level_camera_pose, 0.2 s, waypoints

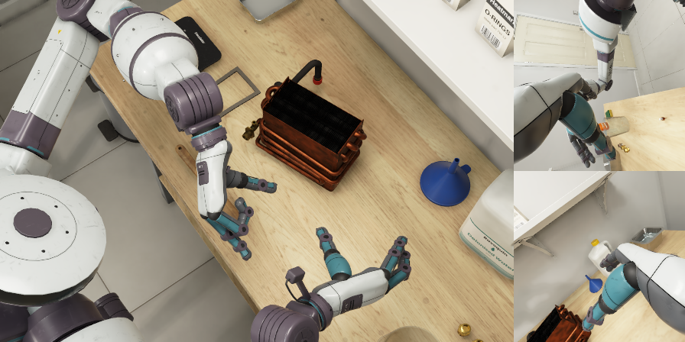R 152 1172 422, 12 45 88, 99 5 -16, 119, tips 21 -14 152, 30 130 154, 6 130 155. L -40 1178 469, 71 66 -26, 34 1 94, 84, tips 21 14 152, 22 -125 154, 8 -55 93. Camera 1464, -3 90 44, 100 3 0
R538793356512545588599505484119t500500500i500500500m500500500 L490794367571566474534501594084t500500500i500500500m500500500

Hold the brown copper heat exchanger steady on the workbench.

L491794366571565473535500594083i500496498
